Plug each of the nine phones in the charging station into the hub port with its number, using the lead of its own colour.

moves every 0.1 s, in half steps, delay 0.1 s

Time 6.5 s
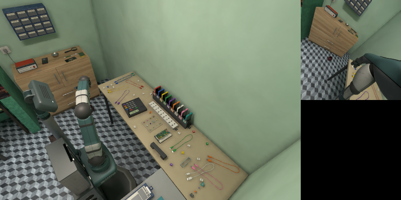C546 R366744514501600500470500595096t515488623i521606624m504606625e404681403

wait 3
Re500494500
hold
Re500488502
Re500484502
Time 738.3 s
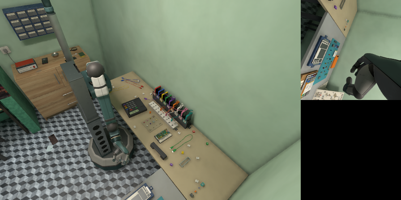C546 R457737346474548417596503471008t517531606i518564608m506544574e425631436

R511506529502498498500t500496500i500503500
R524514560506494495500t500494501i500505500
R535518583508492495500t500495500
R538520595510490495500
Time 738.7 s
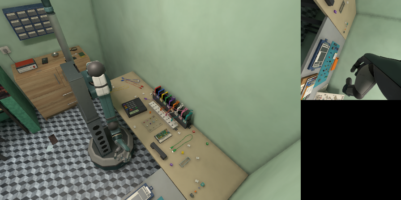C546 R460739352476551417596502473013t517527606i518567608m506544574e427630438

R541522600510490495500
R543524600509488493500
R545524600512488495500
R543524600512488495500
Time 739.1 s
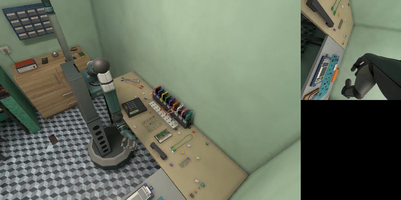C546 R470745376486558420598499482016t517525606i518569608m506544574e435627445

R543524602512486495500
R543524602512486497500
R541524602512484497500
R537524605512484497500
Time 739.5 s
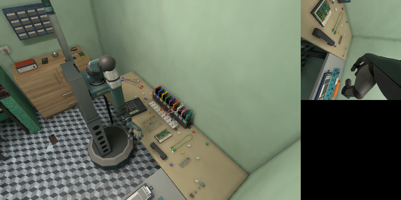C546 R480750398496565424600497492016t517525606i518569608m506544574e443627451

R527526606512486497500
R517528607514488497500
R509530608514488497500
R504530610514486499500
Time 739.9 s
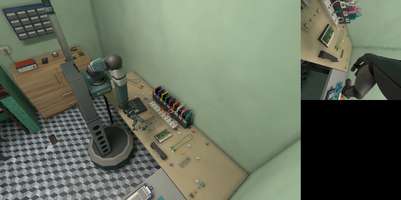C546 R485755418504571429600495501016t517525606i518569608m506544574e449629456

R502530610514486499500
R501530608514486499500
R501532608514484501500
R501532608514484503500
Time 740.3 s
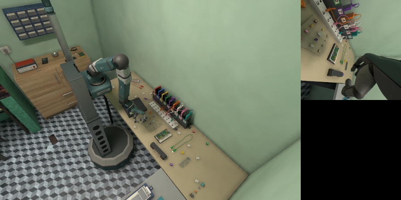C546 R485762442512577438599493511016t517525606i518569608m506544574e459633463

R505532608516482502500
R507534608516482502500
R513536607516482502500
R517540607519482504500
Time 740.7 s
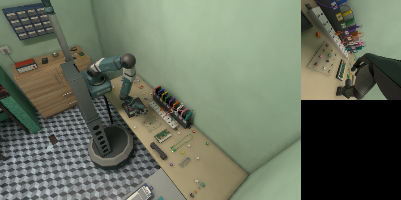C546 R487770465519584449597492523016t517525606i518569608m506544574e468639475

R517542607519482506500
R517540607517482508500
R513540607517482508500
R511540607515484508500
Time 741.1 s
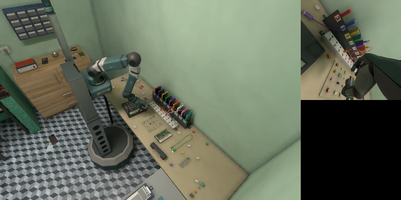C546 R490779488521590462594493534016t517525606i518569608m506544574e475646492

R505538608515484510500
R499538609513484511500
R498540611513484511500
R495540609511484511500
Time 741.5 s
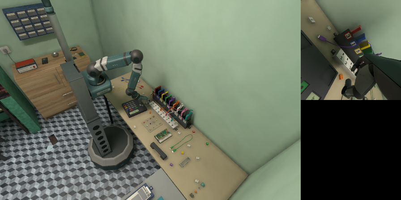C546 R492788511518595475589495545016t517525606i518569608m506544574e478652510

R495536603509486511500
R494532593509488511500
R495524571507492507500
R497516549505494506500
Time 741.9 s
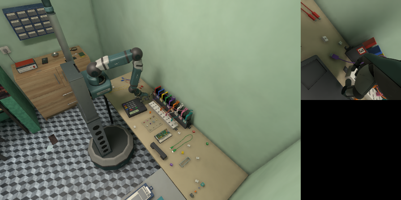C546 R491796533512598483584499554016t517525606i518569608m506544574e476657527

R497508528
R497502514
hold
R500500504
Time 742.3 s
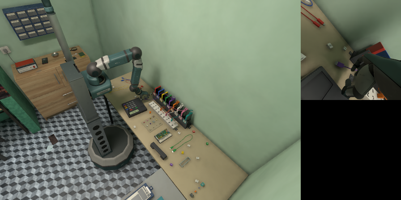C546 R491798540510598485583500556016t517525606i518569608m506544574e474658532

R500500502500500500500
hold
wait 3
R498500498
hold
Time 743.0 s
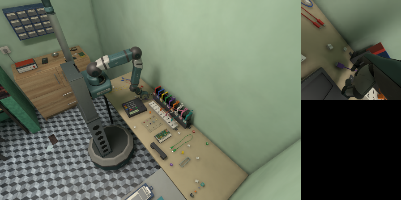C546 R491798540510598486583500556016t517525606i518569608m506544574e474658532

hold
hold
R504518520498490498500t500502500i500498499
R508534541496482496500t500509497i501491496m500500498
R509536543493480495500t500503499i500497499m500500499
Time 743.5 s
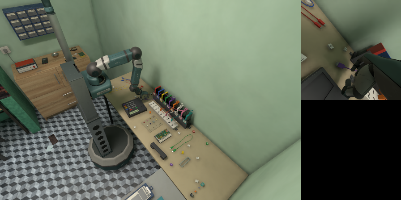C546 R491801543511598485580500560015t517526606i518568607m506544574e474662535

R506528536496484496500t501510497i501491497m500500498
R502514520498492498500t500498501i500500501m500500501
R499504508t501506499i501493498m500500499
Rt500496503i499504503m500500502
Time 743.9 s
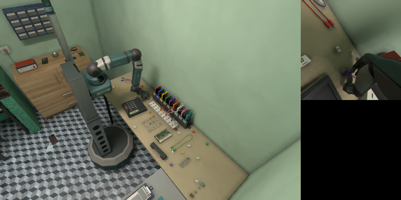C546 R493806549515597483574500567004t518533604i518561605m506543572e473666539

Rt500497502
hold
hold
hold
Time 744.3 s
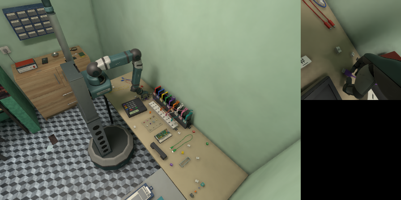C546 R492806549515597483574500567009t518530606i518564608m506543574e473666539

Rm499496504
Rm499496505
Rm500496505
Rm500497506
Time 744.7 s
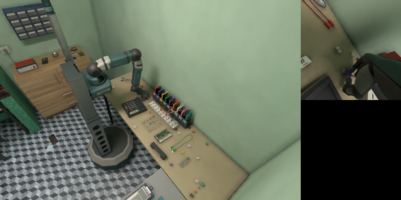C546 R492806549515597483574500567008t518529607i517565608m506540578e473666539

Rm500497506
Rm500498506
Rm500498507
Rm500499507
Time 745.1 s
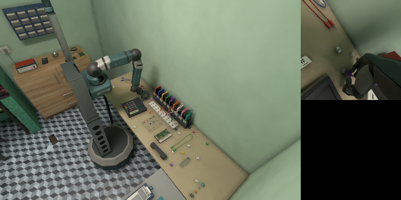C546 R492806549515597483574500567006t518529607i517565608m506537585e473666539

Rm500499507
Rm500500507
Rm500500507
Rm500500506
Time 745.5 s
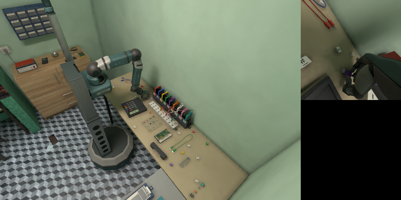C546 R492806549515597483574500567006t518529607i517565608m506535594e473666539

hold
R502510502
R502520504
R503520506500498500500
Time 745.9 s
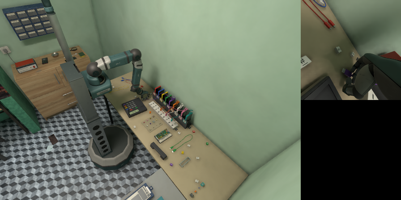C546 R493807549515597483574500567006t518529607i517565608m506535600e473667539

R503516508
R503514506
hold
Rm499504505
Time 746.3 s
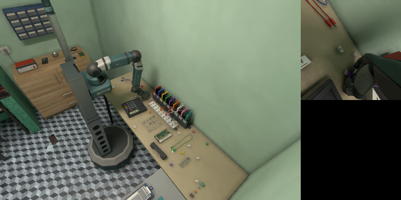C546 R494809551515597484573500568005t518529607i517565608m506533598e473669540

Rm499506507
Rt500505500i501495500m499505494
R498510500m501510476
R498514500i501494500
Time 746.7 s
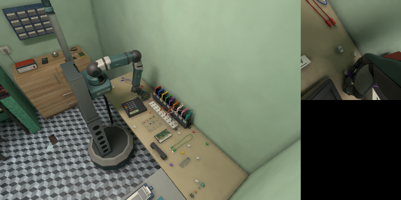C546 R494810550515597484573500568003t518531607i518563608m505536594e473669540

R498510498t500498499i499500500
Rt501504497i501495498m500501496
Rt501511494i502489494m500500497
Rt502516492i503485492m500500497
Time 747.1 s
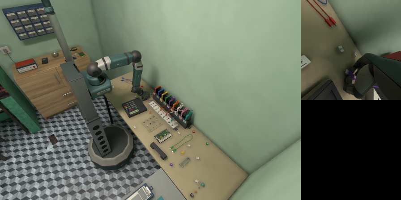C546 R494810551516597484574499568004t518533605i518561606m506543573e473670540

Ri503485493m500500497
Ri503484493m500500497
Rt501515492m500500497
Ri503484492m500500497
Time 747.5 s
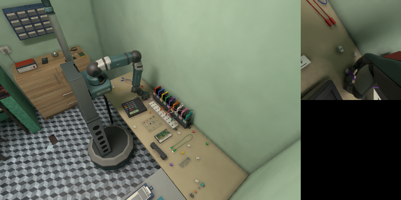C546 R494810551516597484574499568003t518534606i518561607m506543570e473670540

Rm500500497
hold
Rm500500497
hold
Rm500500497
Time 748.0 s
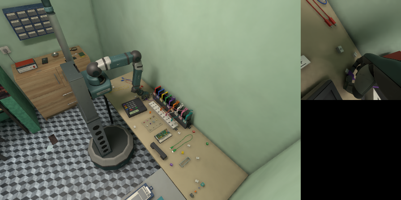C546 R494810551516598484574499568003t519534606i520561607m506544566e473670540

R496510498500500502500
R494510499507512507500
R492508501515524512500m500501499
R492508501520532514500
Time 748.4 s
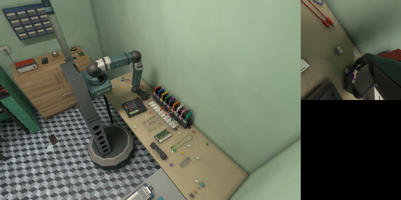C546 R493810551512599488578498563003t518534606i520561607m506544563e473670540

R492506501522534516500
R490504503524536516500
R490504503526538515500
R492504505526536513500
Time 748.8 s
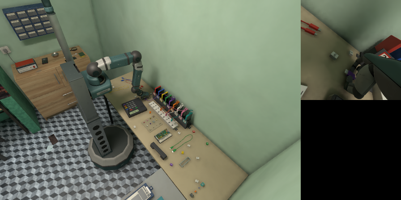C546 R491810553501600504592498540003t518534606i520561607m506544563e473671539

R493504507525536509500
R493504507529534507500
R495504509531534505500
R495504509531534505500
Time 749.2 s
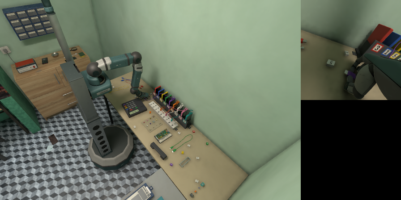C546 R490810555499596527599498511003t517534605i520561608m506544563e473674540

R495504511533532505500
R497506512534530500500
R499506514536528496500
R499506514536526496500
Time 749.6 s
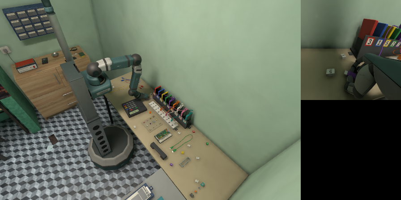C546 R490810559507586550599499488003t517535605i520561608m506544563e473680541

R501506514536524496500t503514493i501483490m500501500
R503500512530518495500
R503492508522512496500
R502484504512506497500t502512494i500485490
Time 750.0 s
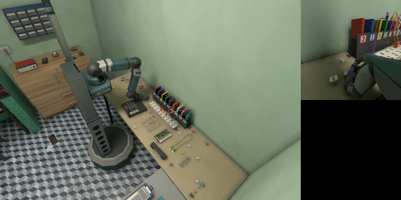C546 R490810562516575565597500476003t518534605i521561608m506545563e472686541

R500478500t502508497i500489493m500500499
R500484500t501504498i497492495
Rt502505498
hold
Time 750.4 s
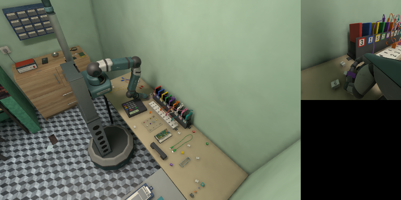C546 R491806562518572567597500474004t518533606i519560608m506545562e472685542

Ri501493496
hold
hold
hold
R500478498t500508497i501492496m500500501
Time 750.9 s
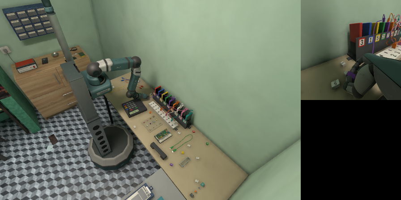C546 R491806562518572567597500475004t519533606i518560607m506545562e472685542

R500452496498500500500t501509496i502491495
R503430486490498501500t501510495
R505418471482496504500t501511495i502489494
R510406459474494505500t500513494i502488493
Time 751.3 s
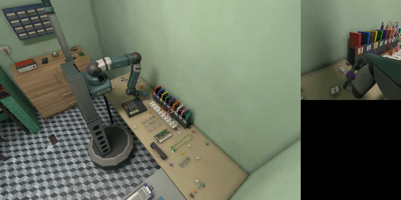C546 R491795559516576563597499476004t519533606i519560607m506545563e473675541

R511398451468490505500t501515493i503485492
R510396443466488506500t501518491i503483490
R511400436466488504500t501520489i504481488
R513406430466488502500t502522487i505480486
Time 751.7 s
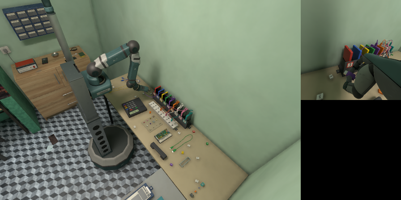C546 R493773547510589545598498483004t519533607i519559608m506545563e470645531

R516410424466486500500t502524484i504477483
R518412420466486500500
R517416416466486500500i505478484
R517418414466484500500
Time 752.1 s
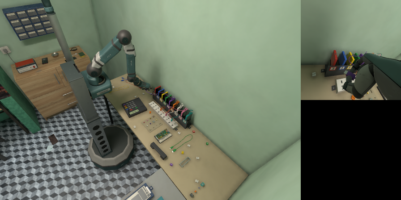C546 R496754530506597522600495494004t519533607i518560608m506545563e458620516

R519418414468484499500
R519418414468484501500
R519420410468484501500
R520430403468486501500
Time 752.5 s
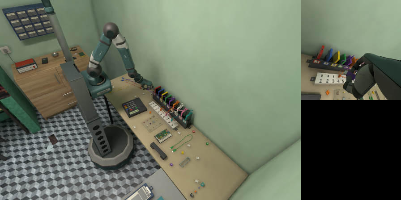C546 R499736511505600498600496507004t519534607i518560608m506545563e440604505

R519444395470490501500
R518462387472494501500
R518476382474498499500
R517488378476500497500
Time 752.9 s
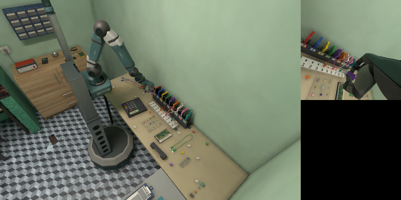C546 R503725488505597477599499515004t519534607i518560608m506545563e428598498

R517498378475502495500
R526514381476500497500
R539528391474496497500
R558552423477490496500
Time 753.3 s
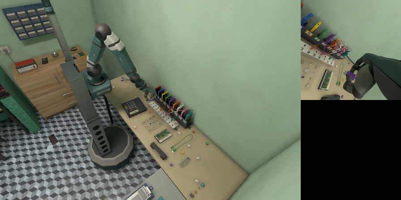C546 R507726462507592461599499516004t519534607i518560608m506545563e431600491

R574572460481486496500
R582584491485482495500
R582588516489482495500
R577590528492482497500
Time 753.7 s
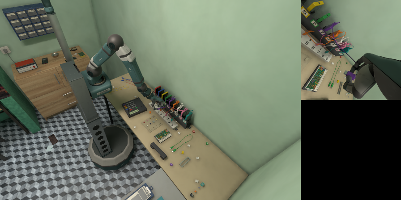C546 R523740454513586450596500527004t519534607i518560608m506545563e449612483

R574592536494484497500
R569594543493484495500
R562596550495484494500
R552592553496486496500
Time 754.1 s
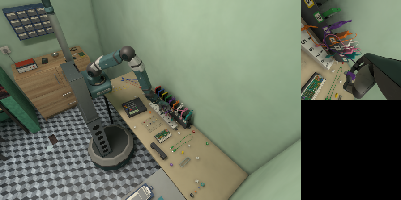C546 R539759461521582448592501538004t519534607i518560608m506545563e466631483

R542584552498486496500
R529564543498490498500
R517544532500494498500
R510526521500496498500i505478485
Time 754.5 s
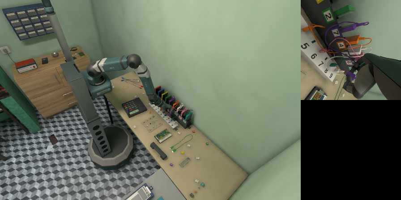C546 R547775469526581448589501546004t519534607i518560608m506545563e475647487

R505514512t501520488i504481488m500500499
Rt500516491i503484491m500501498
R500502504t500512493i503488493
hold
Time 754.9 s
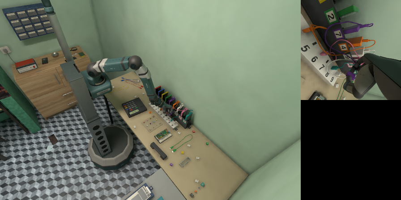C546 R548777471528581448588500547004t519534607i519560608m506546561e476651488

Rm500499501
hold
hold
hold
R503518506498496498500
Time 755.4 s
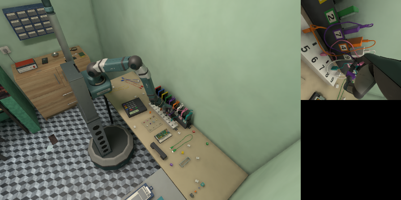C546 R548777471528581448588500547004t518534606i522559608m506545562e477651488

R507536511494492497500
R509544513491492495500
R509544511491492495500
R507540511491492493500
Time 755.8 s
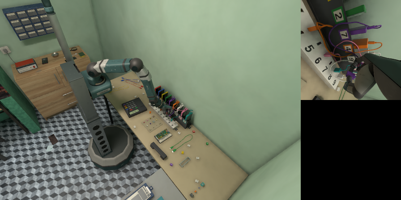C546 R550785473532578446586500551003t518534606i522560608m506545562e479660489

R507536513491492491500
R505532514491492487500
R503526514490492483500
R501522514490492481500t501513493i499486492
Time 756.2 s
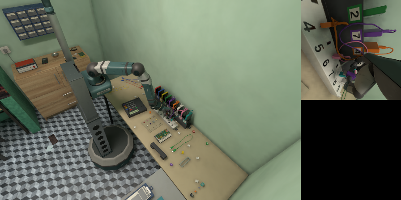C546 R552791475540572443583498556003t518534606i522560608m506545562e481668490

R501518512490494481500t501516491i499484490
R497512512493496489500t502518490i500482489
R493510513497496494500t503520488i501480487
R495506509t503522486i502478485
